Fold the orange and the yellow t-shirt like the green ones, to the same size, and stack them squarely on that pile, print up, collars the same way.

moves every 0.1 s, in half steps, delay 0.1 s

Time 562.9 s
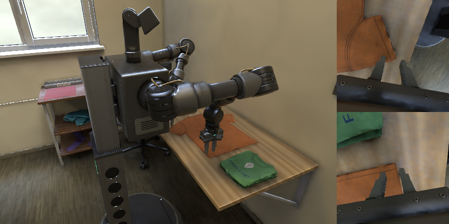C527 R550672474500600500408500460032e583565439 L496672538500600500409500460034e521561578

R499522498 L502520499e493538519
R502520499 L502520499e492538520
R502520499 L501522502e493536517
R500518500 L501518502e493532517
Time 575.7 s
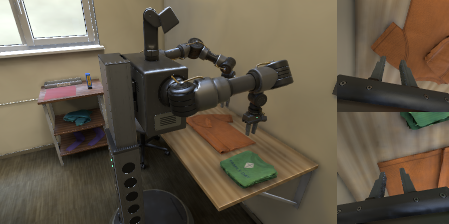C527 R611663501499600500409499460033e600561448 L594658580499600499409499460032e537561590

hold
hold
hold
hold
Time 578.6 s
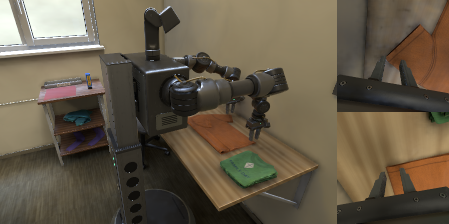C527 R617674503500600500409500460033e601571454 L604674586500600500409500460032e546581576

R501516502 L503516501
R501518502 L503516501
R501516502 L503516501
R500514500 L503514501
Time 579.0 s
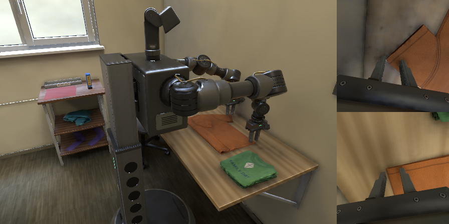C527 R617677504500600500409500460033e600573455 L605677586500600500409500460032e547584574

R500512500 L503512501
L503506501
hold
hold
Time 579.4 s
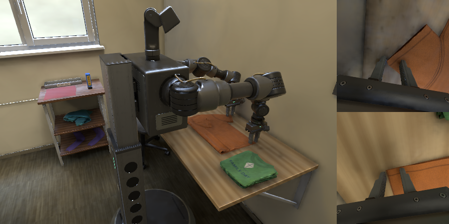C527 R617679504500600500409500460033e600575455 L605679587500600500409500460033e547587572

hold
L500504500500500500497
R500504500500500500497 L500504500500500500496
hold
L501504502500500500497
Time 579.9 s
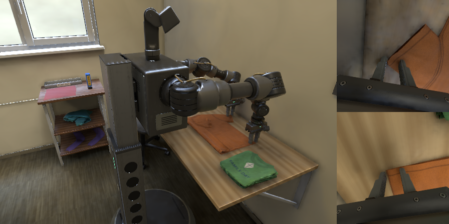C527 R617679504500600500409500460032e600575455 L605679587500600500409500460029e547587571

R501504502500500500497
L500504500500500500497
R501504502500500500497
L500504500500500500497
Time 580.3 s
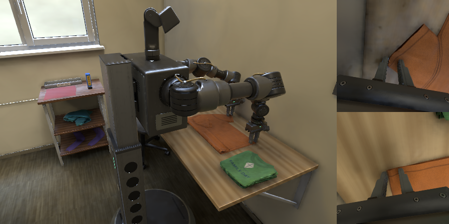C527 R617679504499600500409499460027e600575456 L605679587500600500409500460023e547587571

R500504500499500498497
L502504499500500500497
R502504499500500500497
L500504500500500500497
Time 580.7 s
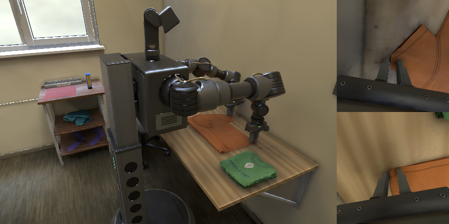C527 R617679504500600499409500459021e600575456 L605679587500600500409500460017e547587571

R503504501502500499497
L501504502500500500497
R500504500500500500497
R500504500 L502504499500500500497
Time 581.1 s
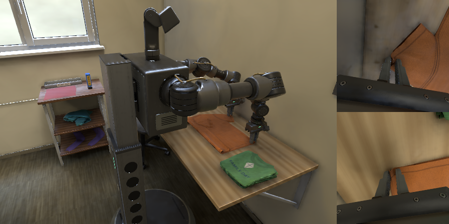C527 R617679504500600500409500459013e600575456 L605679587500600500409500460012e547587571

R500504500500500500497
L500504500500500500497
R502504499500500500497
hold
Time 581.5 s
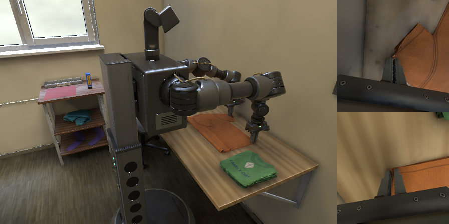C527 R617679504500600500409500459009e600575456 L605679587500600500409500460003e547587571

hold
hold
L500504500500500500508
R500504500500500500496
hold
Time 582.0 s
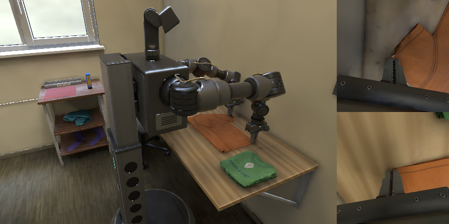C527 R617679504500600500409500459004e600575456 L605679587500600500409500460003e547587571

L500504500500500500508
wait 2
L500504500500500500490
L500502500
R502500499 L500496500
R500496500501500497500 L500490500502500499500
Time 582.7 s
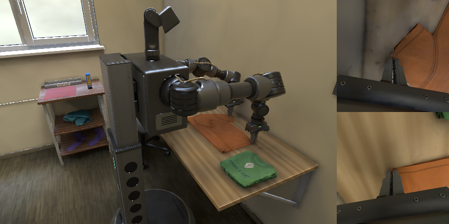C527 R617679504500600500409500459003e600575456 L605679587500600500409500460004e547587572

R500494500 L498482501501498497500
R500492500501500496500 L497476499
R500488500503500495500 L496472499501500496500
R497488499503500495500 L495468497503500495500
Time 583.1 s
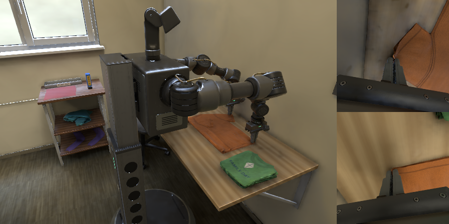C527 R617678504502600500409502459003e601573454 L605675586501600500409501459003e546581577

R495486497503500495500 L491464497503500495500
R496486499503500495500 L487462494503500495500
R493484498504500492500 L483458493503500495500
R491484497504500492500 L478454490503500495500
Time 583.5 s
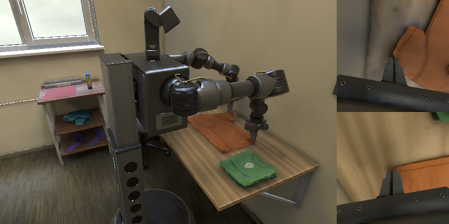C527 R617675504505600502409505459003e601571452 L604669586505600502409505459003e543574584

R490482495504500492500 L470454486502500493500
R490482495504500492500 L465456484502500493500
R486484494503500491500 L461458483502500493500
R483486493503500491500 L456460481502500493500
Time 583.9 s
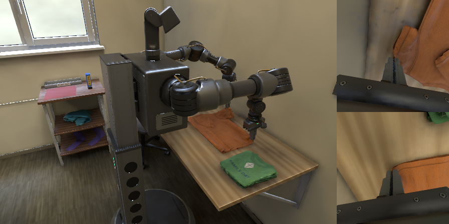C527 R615672503510599505409512459003e602568449 L598660583509599504409510459003e537565593

R482488491503500491500 L451466478502500493500
R482488491504500492500 L448472477503500495500
R482490491504500492500 L446476477503500495500
R480492492503500491500 L446480475504500492500
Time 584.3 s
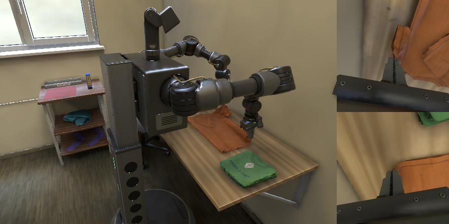C527 R611669501517598507410518460003e603566446 L589653579514599506410516460003e530558601

R480494492503500491500 L444486476504500492500
R479496492504500492500 L441492475503500495500
R478498490504500492500 L441496475503500495500
R480500490503500491500 L441500475502500493500
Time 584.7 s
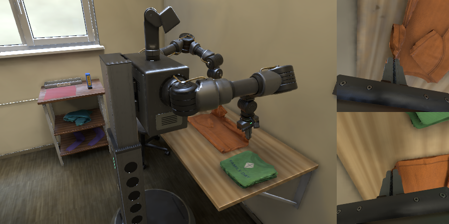C527 R607668500523597510411525461003e603565444 L577649574519598509411521460003e525555606

R480502490503500491500 L443508474504500492500
R480504492504500492500 L443514474504500492500
R480506492504500492500 L446518475503500495500
R482508491503500491500 L448522477503500495500
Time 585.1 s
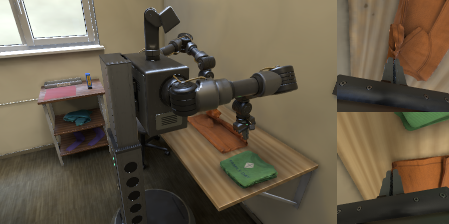C527 R603668498528595513413531461003e603565444 L565651569524596511412527461003e523556608

R482510491503500491500 L451528478502500493500
R483510493503500491500 L453532479504500492500
R486512494503500491500 L458536482504500492500
R488512495505500490500 L463538483504500492500
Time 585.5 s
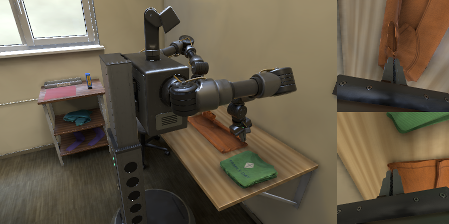C527 R599670496535592515416538462003e603568446 L554657564529595513414532461003e527562606

R490514495504500492500 L469540487504500492500
R490512495504500492500 L474540490504500494500
R491512497504500492500 L478540490503500495500
R493512498504500492500 L485536492503500495500e520536479
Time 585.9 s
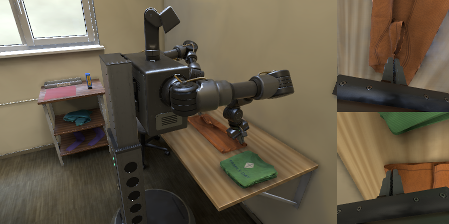C527 R597672495539590517418543463003e603571447 L549664561533593515415537462003e530568602

R497512499502500493500 L488534495503500495500e515534481
R499510498503500495500 L493530498503500495500e512530486
R499508498503500495500e501522496 L496526499501500496500e504526494
R497506499e501526491 L497522499501500496500
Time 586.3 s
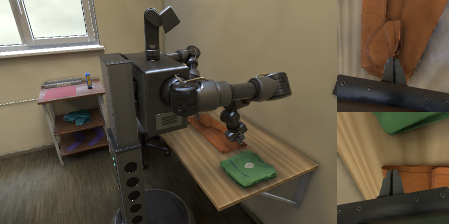C527 R597675495544588520420548464003e602575449 L546672560537592517416540463003e534576599

R498506501501500497500e501520496 L497516499
R500504500501500497500e498510501 L499512498501500497500
L500508500
R500500500
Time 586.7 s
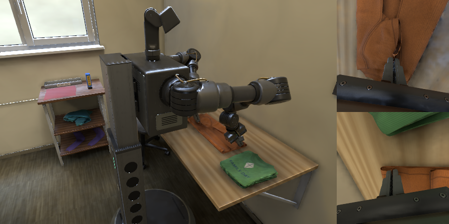C527 R596676494545587520421549465003e603578448 L546675560538591517417542463003e534579598

hold
hold
R498498501500500500529 L500498500500500500529
R497496499 L498498501
R497496499 L497496499
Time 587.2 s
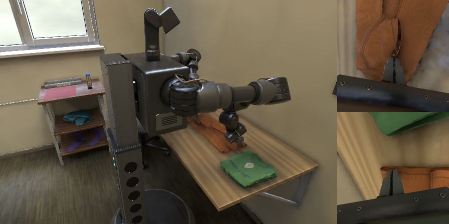C527 R596676495545587520421550465003e603578448 L546675560538591517417542463003e534579598

R497496499 L497496499
R497496499 L497496499
R497496497 L497496499
R495492497499500503500 L495492497499500503500
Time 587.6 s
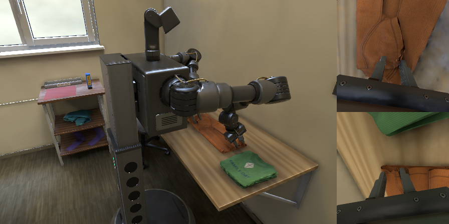C527 R596675494545587521421550465032e602577448 L545674560539591517417542463032e535578597

R492488496497500505500 L492488496497500505500
R488484495496500508500 L490484495496500508500
R486480494495500510500 L488480495497500509500
R483480493495500510500 L488478495497500509500
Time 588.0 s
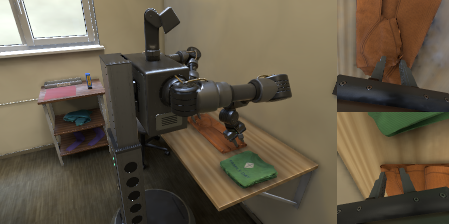C527 R594673493542589519419546464032e603575448 L544672559535592515416538462032e534576598

R485480492495500510500 L487478494497500509500
R487484494495500510500 L490482495497500509500
R490486495497500509500 L491486497496500508500
hold
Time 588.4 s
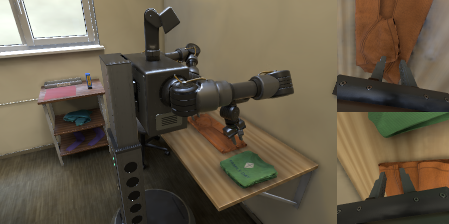C527 R591669492535592516416539462032e603570447 L541668558529595513413532461032e533571599

R498496501 L497496499
hold
R500500500
hold
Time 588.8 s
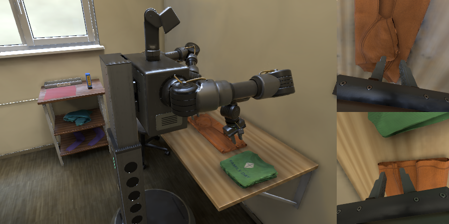C527 R591668492534593516415537462032e603569446 L541667558528595512413531461032e532570600

R500496500e499494504 L500496500e500494500
R500482500e499480504 L500482500e500482500
R500464500e499466503 L500464500e502464499
R497452499e500456500 L500452500e500452500
R499450498e500454500 L500452500e500452500
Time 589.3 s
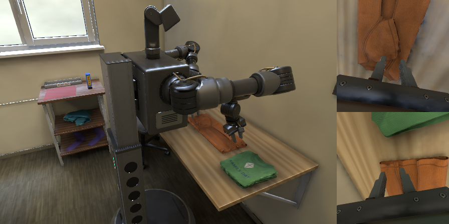C527 R591664492534593515415537462032e603565446 L541663558528595512413531461032e532566600

R500456500e501458502 L500458500e500458500
R500462500e501462502 L500462500e500464500
R500470500e499468503 L500468500e503468501
R500484500e501482502 Le500484500
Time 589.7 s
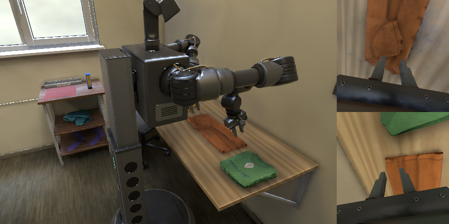C527 R590655492534593515415537462032e603556446 L541654558528595513413531461032e532556600

R500496500e501496504 L500496500
Re501500502
hold
hold
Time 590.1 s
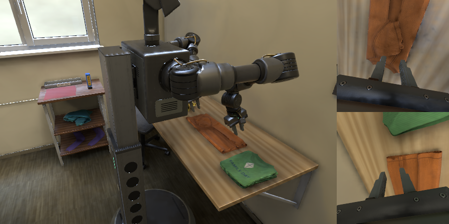C527 R591653492534593515415537462032e603554446 L541652558528595513413531461032e532554600

hold
B500500495
B500500481
B500500463
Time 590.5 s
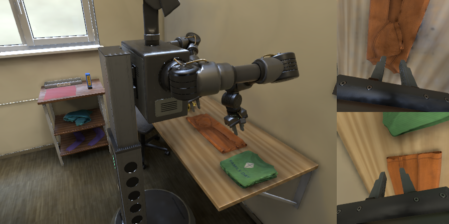C527 R591653491534593515415537463032e603554446 L542652557528595512413531462032e533554600

R501500496500502500500 L503498495 B500500451
B500500450
B500500459
B500500477
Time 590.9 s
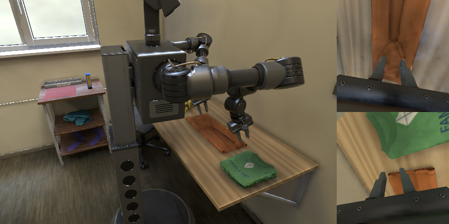C527 R592653471536593509410537477032e597554425 L554652544530595508408531476032e552554588

L497500505
R500498506
hold
hold
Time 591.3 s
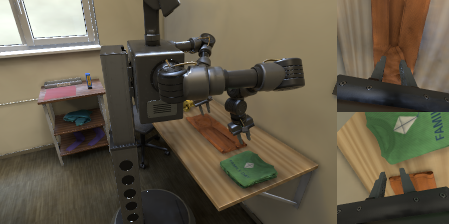C527 R592653471536593509410537478032e596554424 L554652544530595507408531477032e553554587

L499500498
R499500498
hold
hold
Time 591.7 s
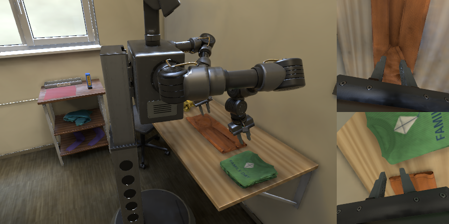C527 R592653470536593509410537478032e596554424 L554652544530595507408531477032e553554587

hold
hold
R496500501500496500500 L505500496500496500500
R492500502498492501500 L513500494498492501500
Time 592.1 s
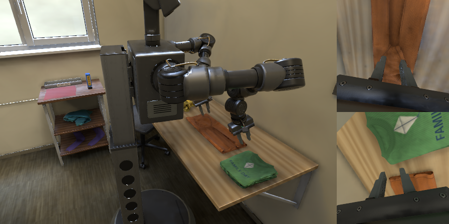C527 R592653471536593509410537477032e596554424 L555652544530595508408531476032e553554587

R488500502496488499500 L520498489497488503500
R486500502494484500500 L525498486495484504500
R482500504494480500500 L530498482495478504500
R478500503492476501500 L536500480495474504500
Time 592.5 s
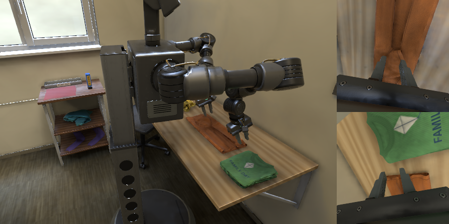C527 R589653471535593509413537468032e596554425 L559652542527596508410528467032e554554586

R474500504492470501500 L543500476493472504500
R472502505490468501500 L546500473494468506500
R473502507490466501500 L547500470492466507500
R473502507490464501500 L548498468492464507500
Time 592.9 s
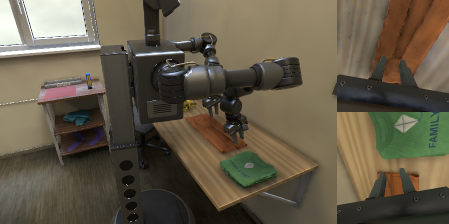C527 R583653472533594511423533446032e596554428 L569652536521597509420522445032e556553581

R473502507490464501500 L546498466492462507500
R473504507488464502500 L543498465492462507500
R477504507488464502500e497496516 L541500466491464505500
R480504509490464501500e497494518 L540500466491464505500
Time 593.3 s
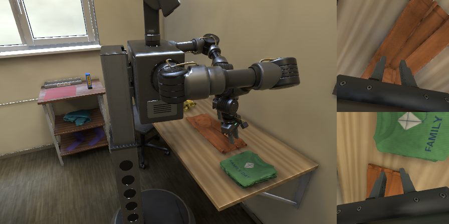C527 R578654473529595511439527425032e595554431 L578652529514599507437515424032e559554576

R482504510490466501500e497498518 L537500465492464507500
R482504510490466501500 L535500464492464507500
R486504509490464501500 L532500462491464505500
R487506511490464501500 L531500460493464504500
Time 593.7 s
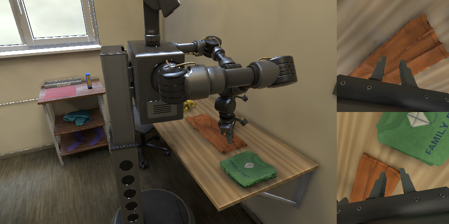C527 R575655475525596511460521411032e595554434 L585652522508600504458507410032e561556570

R489506512490464501500 L529502459493464504500
R491506511490464501500 L526502458495464504500
R492508513490464501500 L526508456497462503500e513512450
R492512513492466501500 L525512454499464503500e512502439
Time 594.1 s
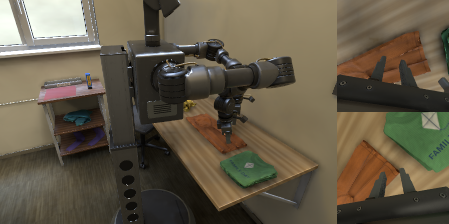C527 R573656477522597510481515403032e594555435 L590652514504600502479503402032e562559564

R492514513492466501500 L527518453499464503500e509502436
R492516513492464501500 L527522453498464501500e504514442
R493518511490466503500 L524526457498466501500e504524446
R495518510490466503500 L523526459496466501500e503530451
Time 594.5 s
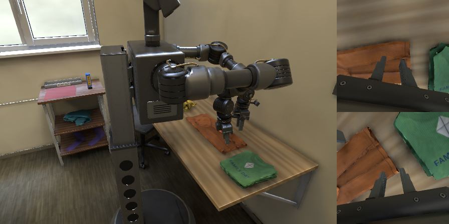C527 R571659480519598509506508401032e594557438 L596656505502600502505502400032e564561551

R495522510490466501500 L521530466496464501500
R494524508492466501500 L516530472498464501500
R496524506494472500500 L510530480500472500500
R499524503496480501500 L507528483500480500500
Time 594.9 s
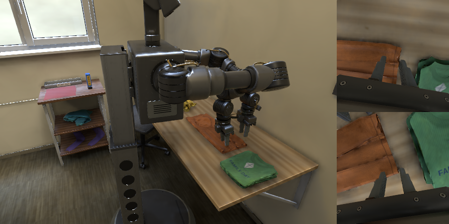C527 R570664482516598507529502404032e593560440 L600662498500600500529500404032e565567542

R499522503498488501500 L505528490500488500500
R498522501500492500500 L504526492500492500500
R499520503499494498500 L503524495500494500500
R501518502 L501522496
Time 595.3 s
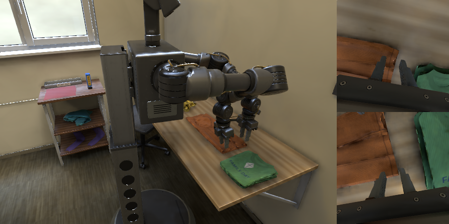C527 R570669482516599507537501407032e593564441 L601668496500600500537500407032e564572537

R500514500498496501500 L499518498500498500500
R499510498 L500512500500498500500
R500506500
hold
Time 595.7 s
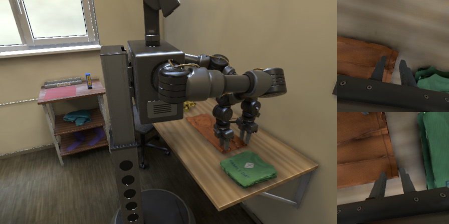C527 R570672482515599507539500408032e593567441 L601671496500600500539500408032e563575535

hold
hold
R500502500502500499500 L500504500
R500508500 L500508500502498499500
R497512499504500501500 L498514501504498501500
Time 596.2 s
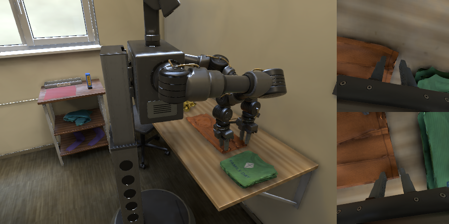C527 R570672483516599507539500408032e593567441 L601672496500600500539500408032e563575535

R498514501507500502500 L499516503505500503500
R498516501507500502500 L499518503505500503500
R500518500505500503500 L501518502505500503500
R498518501505500503500e502510487 L500518500507500502500
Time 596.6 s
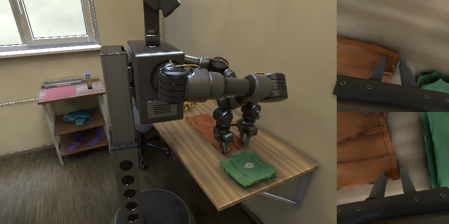C527 R570675483515598511539504408032e593570438 L601675496498600504540504408032e562577531

R498516501505500503500e501512485 L498518501
R498512501504500501500e501514485 L498514501504500501500
R500510500504500501500e500512487 L501512502
R500506500
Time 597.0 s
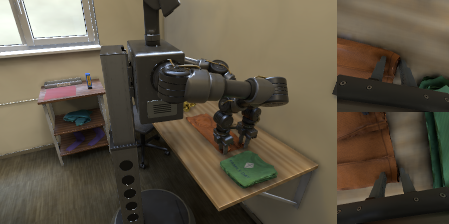C527 R569678483513598515539508408032e593574434 L600679496497600507540508409032e561581525

hold
L500502500500500500500
hold
hold
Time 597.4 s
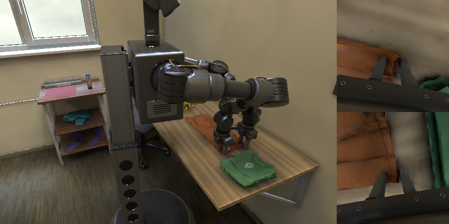C527 R569678483513598515540509409032e594574434 L600679496497600508540508409032e561581525

R500502500500500500497 L500502500500500500497
hold
hold
R500504500498500501496 L500502500500500500497
hold
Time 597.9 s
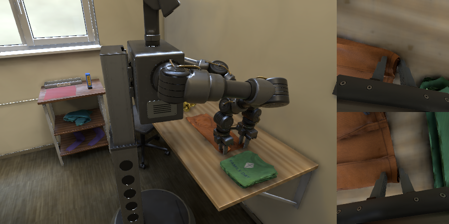C527 R569678483513598516540509409029e594574434 L600679496497600508540509409029e561581524

R501502497500500500497 L500502500498500501497
hold
R501504497497500499497 L502502499500500500497
R500504500497500499500
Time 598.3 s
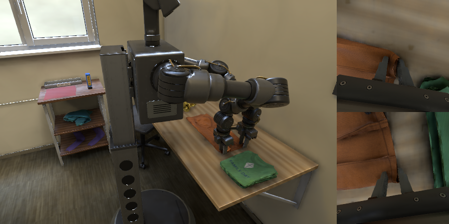C527 R569678483513598516540510409026e594574433 L600679497497600508540509409023e561581525

R502504499498500501497 L499504498500500500497
R502504499500500500500
R501504497500500500497 L499504498498500501497
hold
